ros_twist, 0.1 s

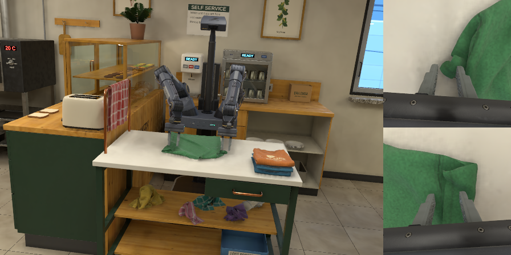R 637 -142 822, 21 -1 -98, -2 -100 0, 40. L 608 167 816, 17 0 -99, -2 -100 0, 30. Base. Camera 2509 166 1452, -96 -11 -27, -13 99 6

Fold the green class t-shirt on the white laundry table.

right_twist: {linear: {x: -0.003, y: 0.001, z: -0.031}, angular: {x: 0.00, y: 0.00, z: 0.00}}
right_gripper: {position: 0.040}
left_twist: {linear: {x: -0.001, y: 0.002, z: -0.043}, angular: {x: 0.00, y: 0.00, z: 0.00}}
left_gripper: {position: 0.030}
cmd_vel: {linear: {x: 0.000, y: 0.000}, angular: {z: 0.00}}
